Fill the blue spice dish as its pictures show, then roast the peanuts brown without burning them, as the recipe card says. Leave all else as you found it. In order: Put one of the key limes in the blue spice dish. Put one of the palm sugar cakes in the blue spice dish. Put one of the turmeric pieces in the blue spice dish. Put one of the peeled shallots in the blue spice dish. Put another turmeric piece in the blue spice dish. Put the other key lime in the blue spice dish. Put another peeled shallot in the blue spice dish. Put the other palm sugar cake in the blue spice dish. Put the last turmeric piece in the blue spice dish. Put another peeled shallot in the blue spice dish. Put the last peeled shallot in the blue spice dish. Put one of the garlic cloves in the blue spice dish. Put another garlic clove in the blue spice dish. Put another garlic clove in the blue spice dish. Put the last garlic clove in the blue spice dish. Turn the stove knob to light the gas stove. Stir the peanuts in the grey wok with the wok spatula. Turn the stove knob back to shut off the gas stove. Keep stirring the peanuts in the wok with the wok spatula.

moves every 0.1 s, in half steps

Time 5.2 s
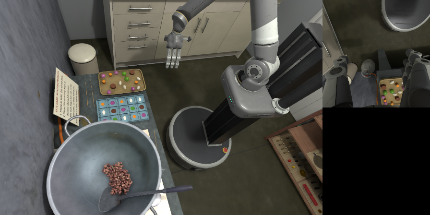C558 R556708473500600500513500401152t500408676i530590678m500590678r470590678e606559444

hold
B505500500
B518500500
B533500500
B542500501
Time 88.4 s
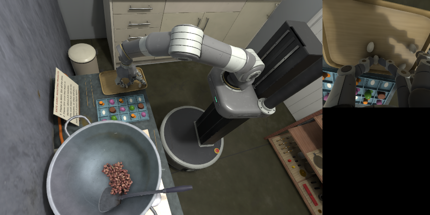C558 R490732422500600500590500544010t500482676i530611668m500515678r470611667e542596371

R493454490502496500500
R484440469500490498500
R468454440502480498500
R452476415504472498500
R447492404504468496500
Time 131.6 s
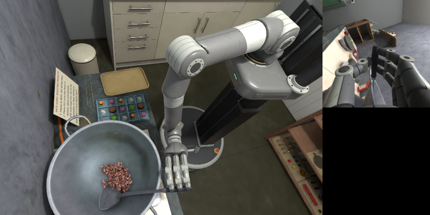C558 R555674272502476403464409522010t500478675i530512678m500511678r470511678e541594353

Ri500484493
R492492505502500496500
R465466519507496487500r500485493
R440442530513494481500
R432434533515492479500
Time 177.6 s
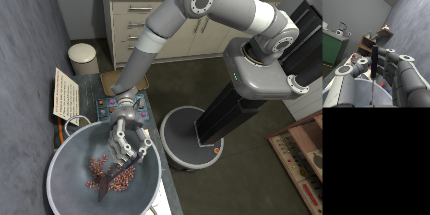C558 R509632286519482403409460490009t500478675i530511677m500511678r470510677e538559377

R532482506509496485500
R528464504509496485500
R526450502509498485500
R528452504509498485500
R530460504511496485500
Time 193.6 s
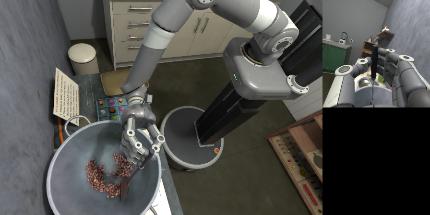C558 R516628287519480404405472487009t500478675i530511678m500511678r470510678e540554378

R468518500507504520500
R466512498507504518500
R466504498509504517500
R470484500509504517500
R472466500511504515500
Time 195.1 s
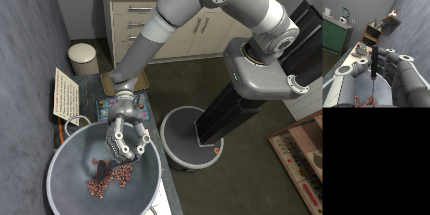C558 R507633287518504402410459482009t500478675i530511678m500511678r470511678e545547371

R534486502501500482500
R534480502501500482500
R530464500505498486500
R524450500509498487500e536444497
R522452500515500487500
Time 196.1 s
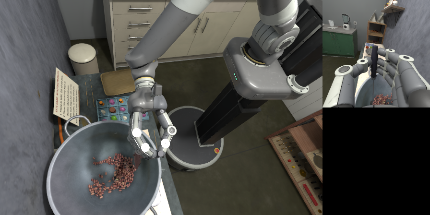C558 R522616287519520404403490479009t500478675i530511678m500511678r470511678e563522371

R498524502506500502500
R474556502497496512500
R464558501493496519500
R464542501493496519500
R468528500493496519500e471538490
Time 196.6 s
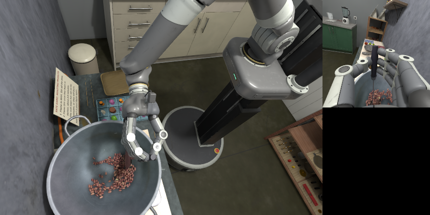C558 R516627287519521404405481477009t500478675i530511678m500511678r470511678e556530369

R468522502493496521500e475536490
R464518501491498521500
R464510501489500519500
R476488502485500513500
R484472499481500509500
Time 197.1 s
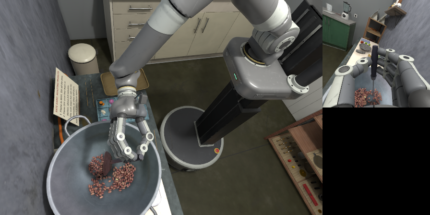C558 R508630287518514403410463478009t500478675i530511678m500511678r470510678e550539370

R486478497475500508500
R486496495471500508500
R483504493471500508500
R483506493471500508500
R485514491470502506500
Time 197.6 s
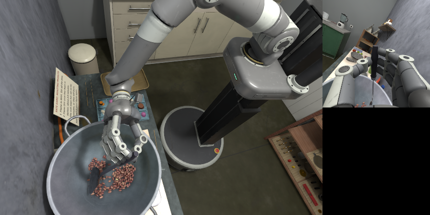C558 R503627286519490402413451488009t500478675i530511678m500511678r470510678e541552376

R487522489474502506500
R491516493484502505500
hold
hold
hold
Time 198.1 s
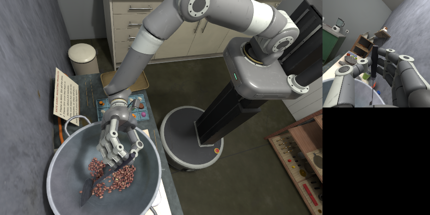C558 R501630284518478404415448496009t500478675i530511678m500511678r470510678e537563377

hold
hold
R500498500498500500500
hold
R506504502502498498500
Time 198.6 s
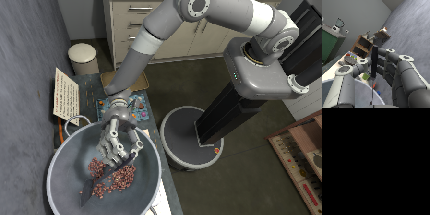C558 R501630284518478404415448496009t500478675i530511678m500511678r470510678e536563377

R521514507505496492500e504494494
R533516510507496485500e506488494
R537506509509496483500
R535494508509496483500
R535486508509496483500
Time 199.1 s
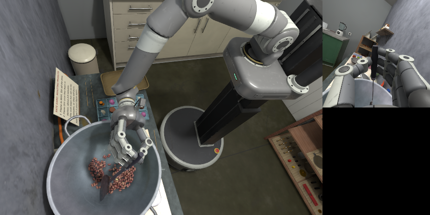C558 R509632286518482403409460490009t500478675i530511678m500511678r470510678e538558377

R532476506509496485500
R528460504509496487500
R526450502509496485500
R526454502511498485500
R530460502511498485500
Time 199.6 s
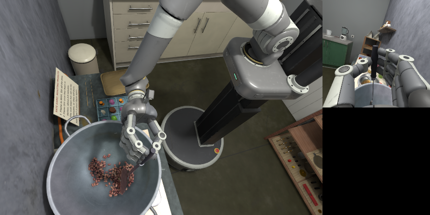C558 R517622287519489402404476485009t500478675i530511678m500511678r470510678e545543378

R532464502511498483500
R530470500511498483500e534452494
R528480500511498485500i500485493m500482491r500486493
R514502499509498491500
R490536501504498506500
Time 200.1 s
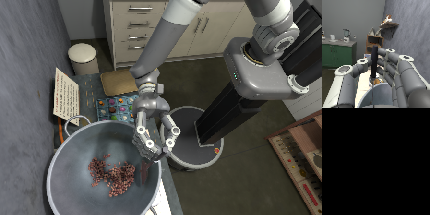C558 R525617287519497402402491482009t500478675i530511678m500511678r470510677e553532377

R470554500499500516500
R464550499499500518500
R466536498499500520500
R468526500499500520500
R466522500501500520500
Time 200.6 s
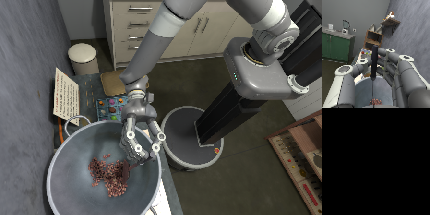C558 R516628287520500402405474481009t500478675i530511678m500511678r470510677e546542375

R462518501501502520500
R466506500501502520500
R470490502505502516500e509490487
R472476502509500515500
R474474502515500517500
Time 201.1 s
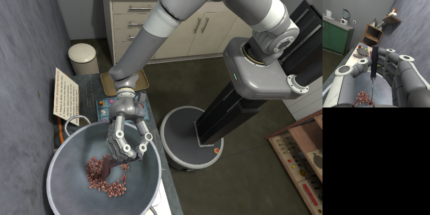C558 R507629287519507402411460480009t500478675i530511678m500511678r470510677e547542372

R472480504519500517500
R470486506519500515500
R469492508519498515500
R469500510519498515500i500484493r500487495
R484512507513500507500
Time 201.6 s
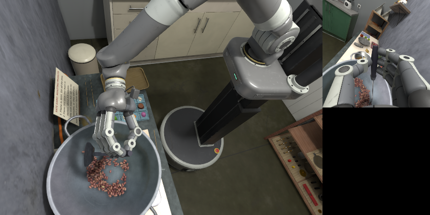C558 R498626289518527405417452470009t500478675i530511678m500511678r470510677e552536368

R514528499502502494500
R536534493497504484500
R542520493495504482500
R542504495493504482500
R542496497493504480500
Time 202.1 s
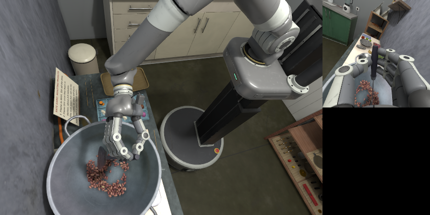C558 R506632288518522404411462474009t500478675i530511678m500511678r470510678e551537368

R538488497493502480500e504494504
R536484497493502480500
R534474496489502483500
R524460498481502487500
R518458501475500490500
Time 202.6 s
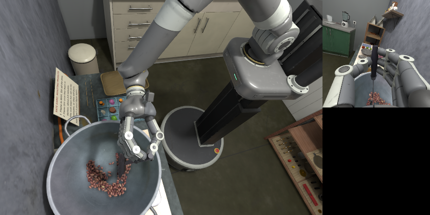C558 R515625287518509402405475480009t500478675i530511678m500511678r470510678e552535372

R516472503473498490500
R520482501471498488500
R520484501471498488500
R520486501471498488500
R520492499473498490500
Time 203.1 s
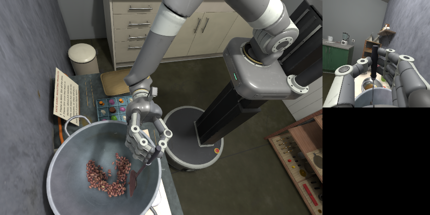C558 R521619287519481404403481485009t500478675i530511678m500511678r470510678e544544380

R516496497479498491500
hold
R502500500496500498500
hold
hold
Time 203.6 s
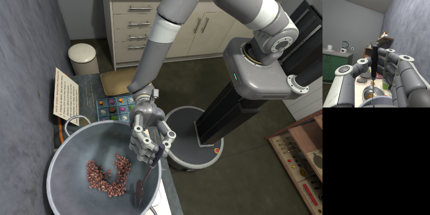C558 R523618287518471406402484486009t500478675i530511678m500511678r470510678e541549382

hold
hold
hold
R486528503503500508500e495516486
R472554506507500516500
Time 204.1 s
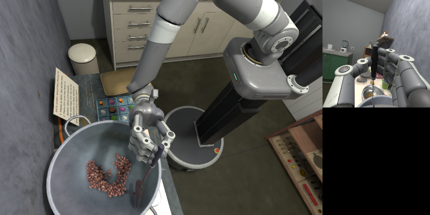C558 R522620287519472406403481486009t500478675i530511678m500511678r470510678e540551381

R464554503507502518500
R464536499507504520500
R468524498507504520500
R468518498507504520500
R466512498509504517500
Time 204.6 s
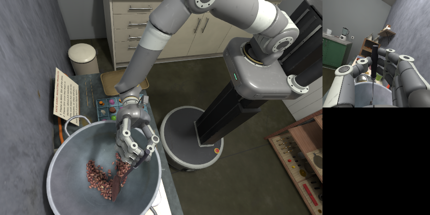C558 R512631287521482404407465486009t500478675i530511678m500511678r470510678e539556377

R466502498509506517500
R470482500509504517500
R474468500511502515500
R472472500513502515500e523460480
R468488502513502517500
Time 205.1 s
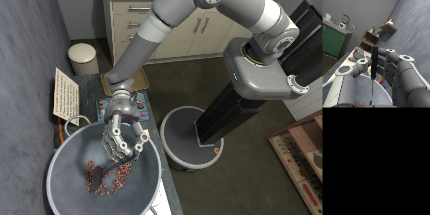C558 R503627287520496402413453484009t500478675i530511678m500511678r470510678e543549374

R466506500513502517500
R470518502513502515500
R500524502508500501500
R530524502503500488500
R542516501501502480500
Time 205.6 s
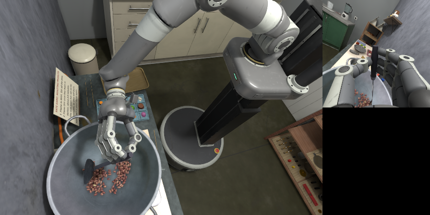C558 R501632287520505402415451480009t500478675i530511678m500511678r470510678e544549371

R542502501501502480500
R542492503501500480500
R540486503501498480500
R536474501503498480500i500485493r500485493
R534464502505500482500
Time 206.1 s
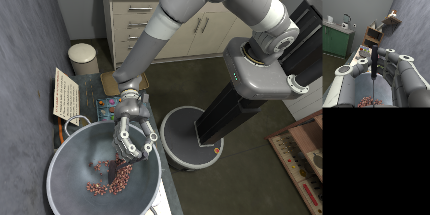C558 R512630288520503402407468480009t500478675i530511677m500511678r470511678e546543373

R530456502511500485500e538444495
R526452500517498487500
R526456498521500486500
R528462500523502486500
R526472502523502486500
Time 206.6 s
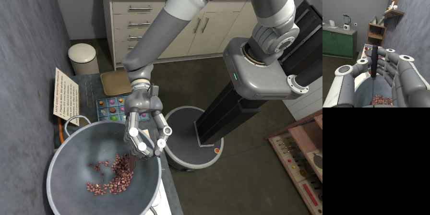C558 R520618288520516403404485478009t500478675i530511677m500511678r470510677e559526371

R520486503519502489500
R498522500508498499500
R476554500497496512500
R464556501493496519500
R466540500493496519500
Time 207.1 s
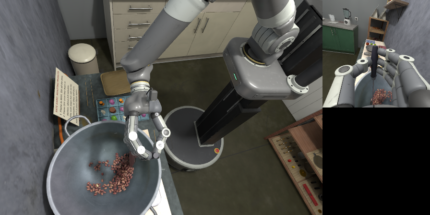C558 R518626288521522405404484476009t500478675i530511677m500511678r470510677e558529370

R470526500493496519500
R468522500491496519500e475536492
R464518501491498519500
R466510500489498517500
R474486500485500513500
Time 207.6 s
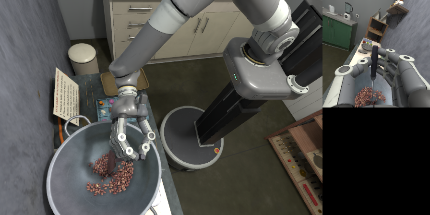C558 R509631288521517404410466474009t500478675i530511677m500511678r470510677e550539369

R484470499481500509500
R488478497475500508500
R484496495473502508500
R481506493471502508500
R483506493471500508500
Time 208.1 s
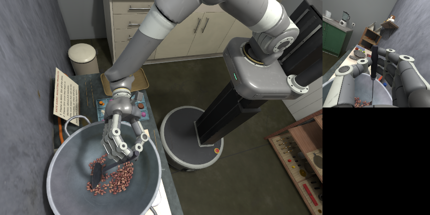C558 R504627286520496402413453484009t500478675i530511677m500511678r470510677e543549374

R485514491470502506500
R485520489474502506500
R491516493484502505500
hold
R504498502500500500500
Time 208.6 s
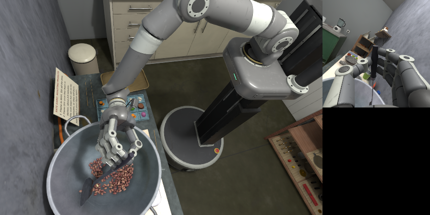C558 R501630285519479404415448494009t500478675i530511677m500511678r470510677e537563377

R502498500
hold
hold
hold
hold
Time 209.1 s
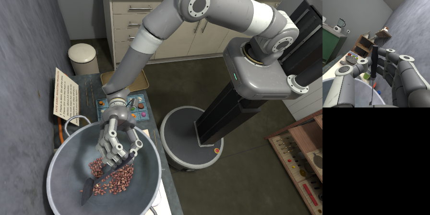C558 R501630284519479404415448494009t500478675i530511677m500511678r470510677e537563377

R514510505502500494500
R531520508505498488500e504492494
R537512507507498485500
R534498506507498485500
R533490508509496483500
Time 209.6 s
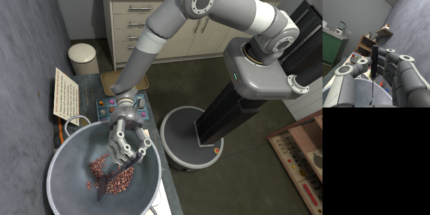C558 R508633286518482403410458491009t500478675i530511677m500511678r470510677e538559376

R533484508509496483500
R530470504509496485500
R528456502509496485500
R526454502509496485500
R526456502511498485500
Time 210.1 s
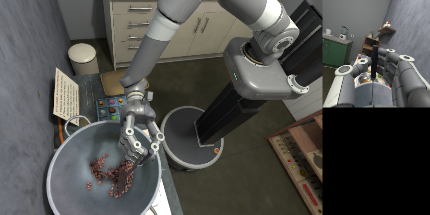C558 R516624287519488403405474485009t500478675i530511677m500511678r470510677e544545378

R528460502511498485500
R530466502511498485500e536448493
R528480500511498485500
R522496498509498487500
R500524500506498500500
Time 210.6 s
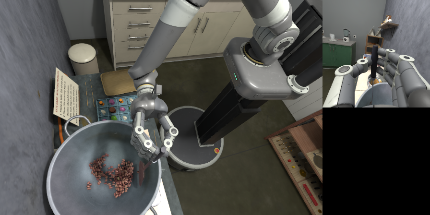C558 R524617287519496402402489482009t500478675i530511677m500511678r470510677e552533377

R478546502501500514500
R466548498499500518500
R466538498499500518500
R468528500501500520500
R466522500501500520500
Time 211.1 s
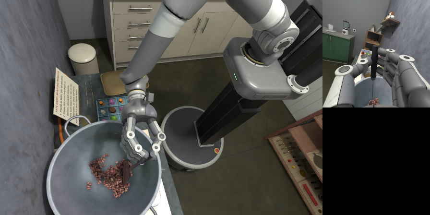C558 R516628287520500402405474481009t500478675i530511677m500511678r470510677e546542374

R464518501499500520500
R466512500499502518500
R470494502503502516500
R474474502509500515500
R474470502515500515500e527462482
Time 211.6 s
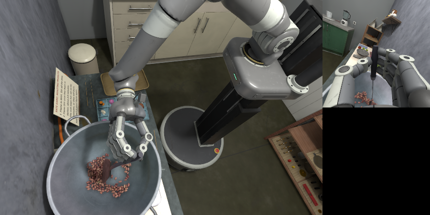C558 R507629287519506402411460480009t500478675i530511677m500511678r470510677e546543373

R472480504517500515500e526466478
R472488504519500515500
R470490506519498515500
R471496510519498515500
R477506512517498513500
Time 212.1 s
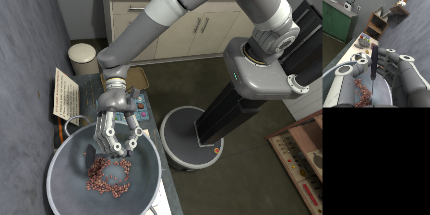C558 R499626289519525405417452471009t500478675i530511677m500511678r470510677e552536368

R502522502506500502500
R528534494497504488500
R540528493495506482500i500485494r500486494
R540510495493506480500
R542498495493504480500
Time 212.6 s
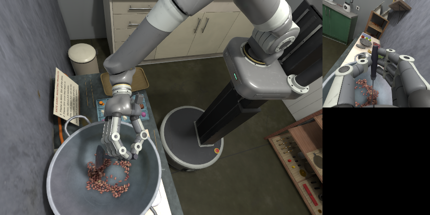C558 R505632288518523404412461474009t500478675i530511677m500511678r470510677e551538368

R540492495495502482500
R536488497495502482500
R534482498491502481500
R528466498485500485500e501494514
R520454501481500489500
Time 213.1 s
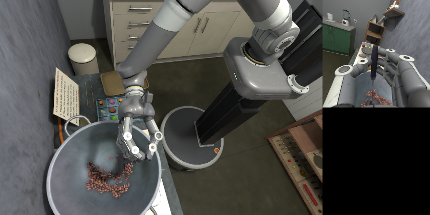C558 R515627287519511402406474479009t500478675i530511678m500511678r470510677e551535371

R520462501477500490500
R522476500473500488500
R520484503471498488500
R518486501471498488500
R520492499473498488500
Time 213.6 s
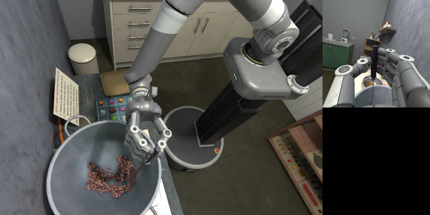C558 R520619287519485403403480484009t500478675i530511678m500511678r470510677e546541379

R518498499477498490500
R510500499486498495500
hold
hold
hold
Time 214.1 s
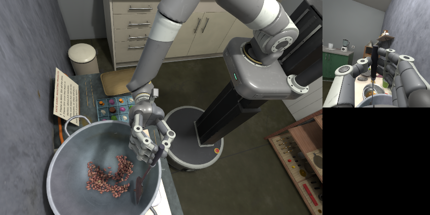C558 R523618287519474405403483485009t500478675i530511678m500511678r470510677e542548382

hold
hold
hold
hold
R488528499502504506500e495516486
